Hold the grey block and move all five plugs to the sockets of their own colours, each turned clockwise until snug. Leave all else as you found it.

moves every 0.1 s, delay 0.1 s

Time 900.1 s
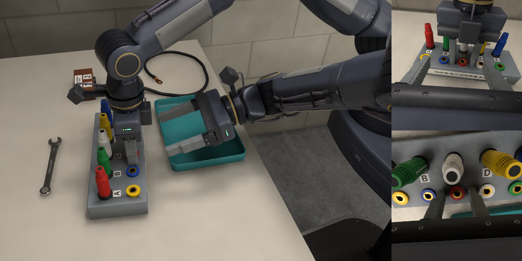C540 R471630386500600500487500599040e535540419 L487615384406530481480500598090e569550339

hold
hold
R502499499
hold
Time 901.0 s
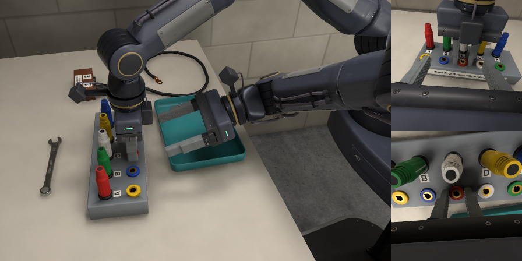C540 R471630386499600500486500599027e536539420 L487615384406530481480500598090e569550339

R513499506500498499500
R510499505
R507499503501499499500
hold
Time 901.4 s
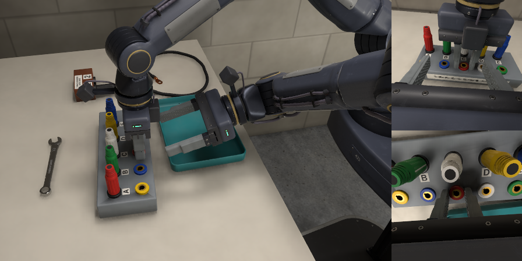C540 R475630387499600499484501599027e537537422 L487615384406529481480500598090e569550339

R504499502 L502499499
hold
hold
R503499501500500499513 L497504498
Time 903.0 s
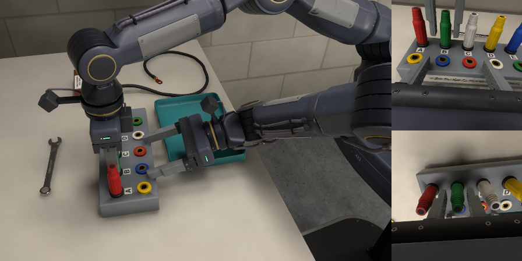C540 R464624373500600500483500599033e533550408 L478628382405527483483500598090e565562340

hold
hold
hold
R501499500500500500466
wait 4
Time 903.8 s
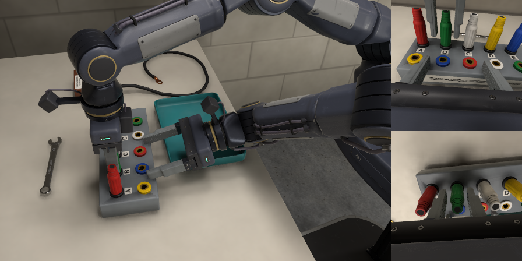C540 R464624373500600500483500599033e532550408 L478628381405526483483500598090e565562340

hold
R501499499500498500500
R501499499500488500500
R501499499500476500500
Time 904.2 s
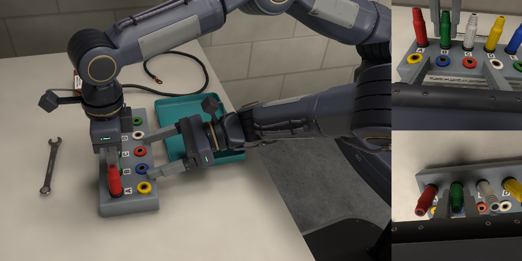C540 R464624373500600500483500598020e532550408 L478628382405526483483500598090e565562340

R501499499500462500500
R501499499500451500500
R501499499500448500500
R501499499500447500500e496506507 L503508500
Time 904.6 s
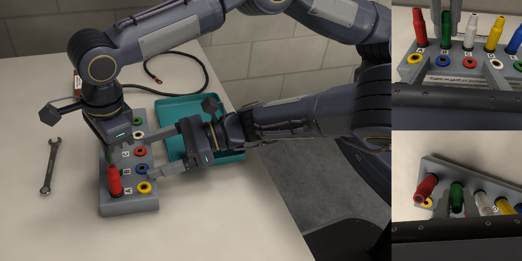C540 R464624373500600500435500576020e532551409 L478628382405526483483500598090e565562340

R501499499500448500500
R501499499500447500500
R501499499500447500500
R501500499500448500500
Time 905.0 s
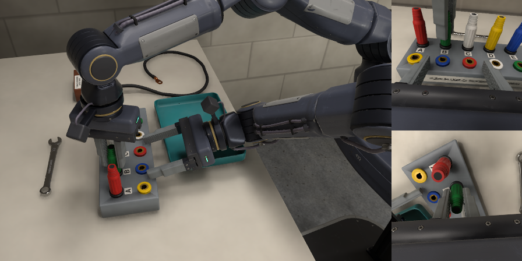C540 R464624373500600500400500505020e531552412 L478628382405526483483500598090e565562340

R501500499500447500500
R501500499500448500500
R501500499500459500500
R501500499500472500500
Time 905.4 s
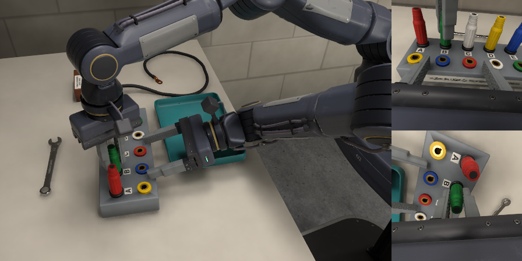C540 R464624373500600500426500433020e530553414 L478628382405526483483500598090e565562340

R501498499500486500500
R501497499
R501494499
R501493499500502501500
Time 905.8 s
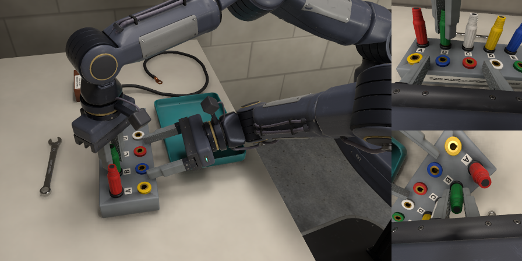C540 R464623373500600500446500416020e530554414 L478628382405526483483500598090e565562340

R501495499
hold
R501498499499501500500
hold
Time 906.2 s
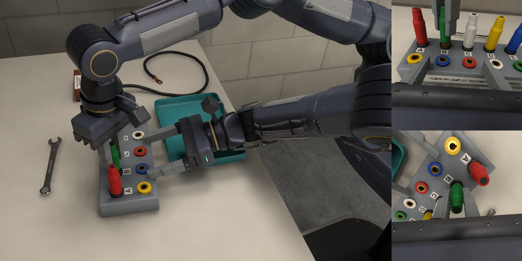C540 R464622373500600501445500417020e530553414 L478628382405526483483500598090e565562340

R501498499
R501492499
R502483501500501500500
R505475508
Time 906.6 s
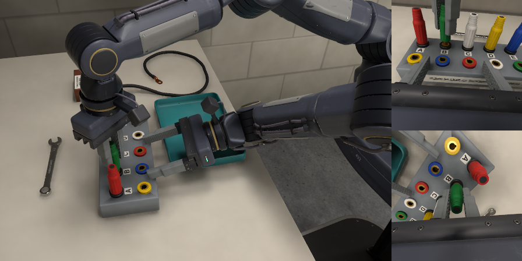C540 R464620373500600500444500417020e530552414 L478628382405526483483500598090e565562340

R509473517
R514479526
R517488533
R515495535
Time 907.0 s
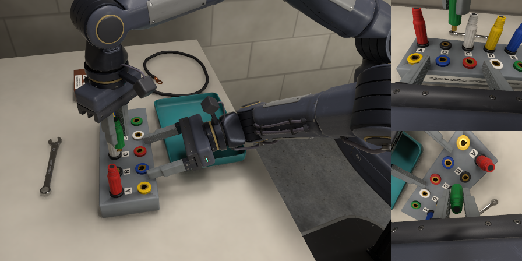C540 R467611378500600500443500418020e534543421 L478628382405526483483500598090e565562340

R512498536
R508499537
R503499538
R497500541
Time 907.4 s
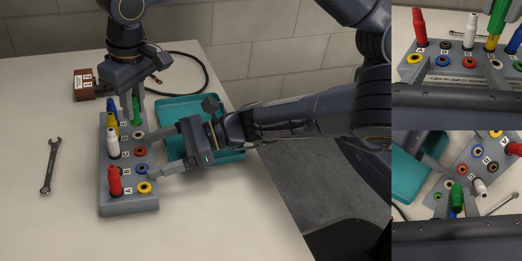C540 R473609396500600500443500418020e539534435 L478628382405527483483500598090e565562340

R493502541
R495505526
R498508510
hold
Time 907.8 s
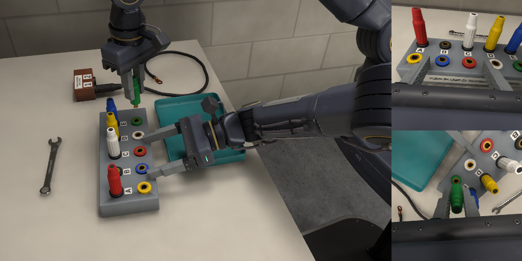C540 R471610411500600500443500418020e540534443 L478628382405526483483500598090e565562340

R501501500
hold
hold
R500510500e496507503
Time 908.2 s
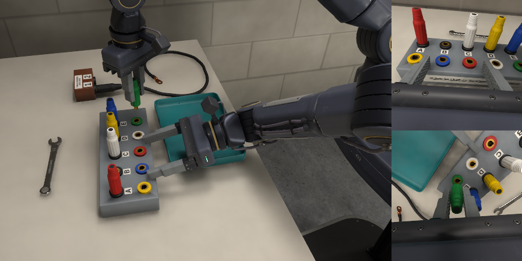C540 R471612412500600500443500418020e540534443 L478628382405526483483500598090e565562340

R500520500
R500520500
R500512499
R502507500
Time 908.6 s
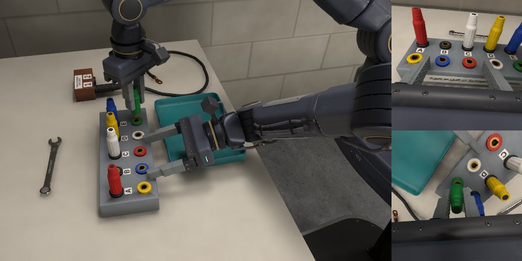C540 R470619412500600500443500418020e538537444 L478628382405526483483500598090e565562340

R502505500
R501506500
R501509500
R501505500
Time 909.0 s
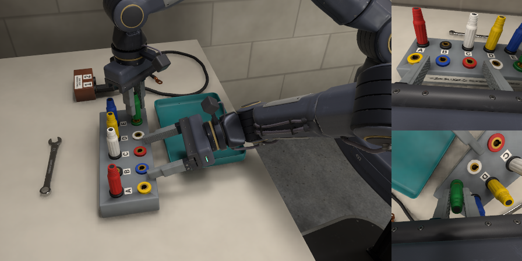C540 R470622412500600500443500418020e538538444 L478628382405526483483500598090e565562340

hold
hold
R501501500500503500500
R501501500500507500500
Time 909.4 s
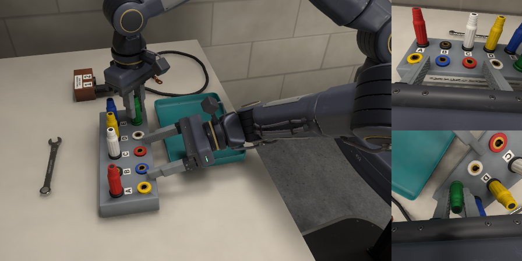C540 R470623412500600500443500418020e537539444 L478628382405526483483500598090e565562340

R501502500500517500500
R501502500500529500500
R501502500500540500500
R501501500500548500500
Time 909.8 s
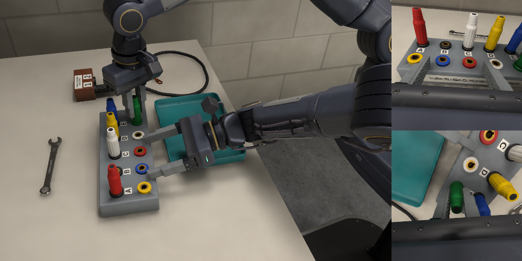C540 R470624412500600500424500435020e537538443 L478628382405527483483500598090e565562340

R502501501500553500500
R502501501500553500500
R502501501500553500500
R502501501500553500500
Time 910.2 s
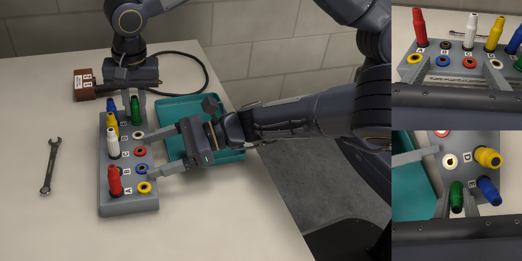C540 R470624412500600500400500506020e538536439 L478628382405526483483500598090e565562340

R502501501500553500500
R502501501500554500500
R502501501500554500500
R502500501500552500500
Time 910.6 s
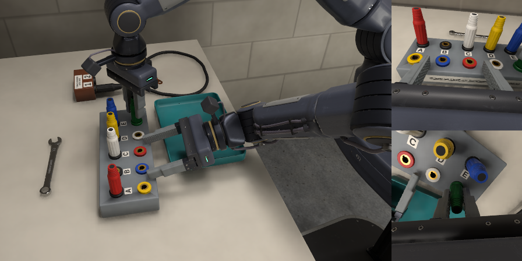C540 R470624412500600500434500575020e539534434 L478628382405526483483500598090e565562340

R502500501500541500500
R502500501500531500500
R502500501500517500500
R501500500
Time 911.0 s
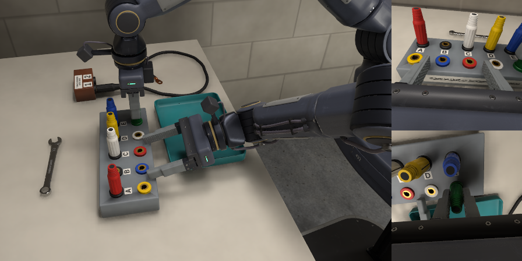C540 R470624412500600500490500600021e540533430 L478628382405526483483500598090e565562340

hold
R501500501500502500500
hold
R501500501500501500513
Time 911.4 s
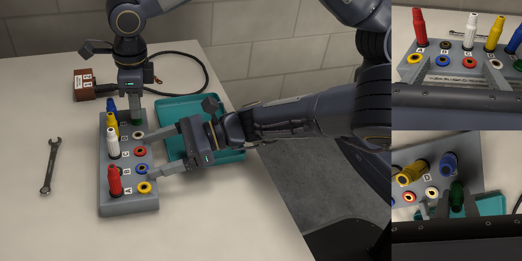C540 R471624412500600500495500600020e540533430 L478628382405527483483500598090e565562340

hold
hold
hold
hold
hold
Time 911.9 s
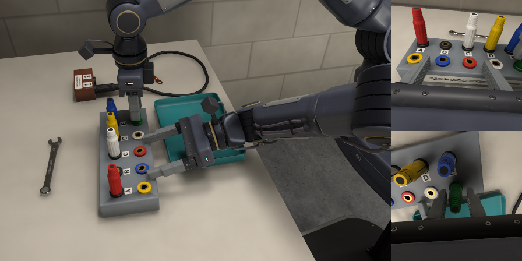C540 R471624412500600500495500600033e540533430 L478628382405526483483500598090e565562340

R500499498
R495498498500497500500
R489498497500493500500
R481499495501491500500
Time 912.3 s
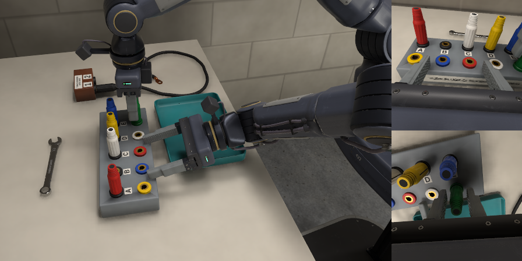C540 R469624412500600500494500600033e539534430 L478628382405527483483500598090e565562340

R475499494500492500500
R478499495500495500500
R485500497
R493499498
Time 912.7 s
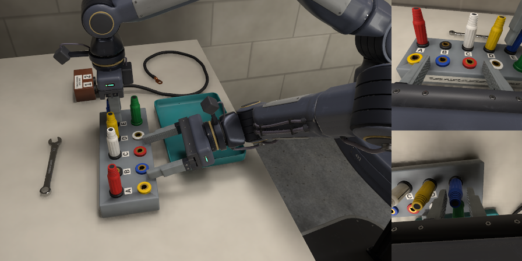C540 R459624410501600500483500598033e533543427 L478628382405526483483500598090e565562340

R499499499500500501500
hold
hold
R500499499500500500495
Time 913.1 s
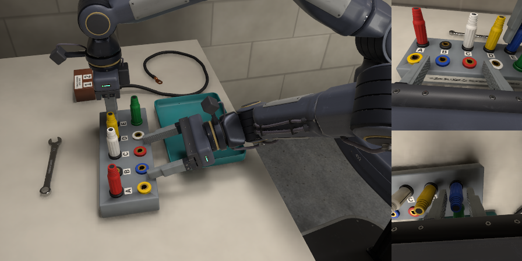C540 R458624410500600500482500598033e532545426 L478628382405526483483500598090e565562340

R500499498500500500466
hold
hold
hold
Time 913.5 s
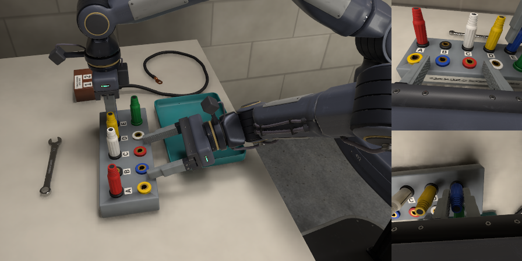C540 R458624410500600500483500598021e532546426 L478628382405526483483500598090e565562340

R501499499500498500500
R501499499500488500500
R501499499500476500500
R501499499500462500500
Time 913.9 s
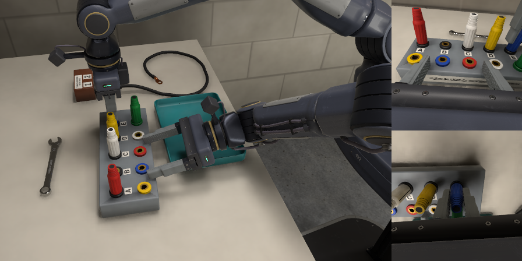C540 R458624410500600500476500597020e532546426 L478628382405526483483500598090e565562340

R501500499500451500500
R501500499500447500500
R501500499500448500500
R501500499500449500500
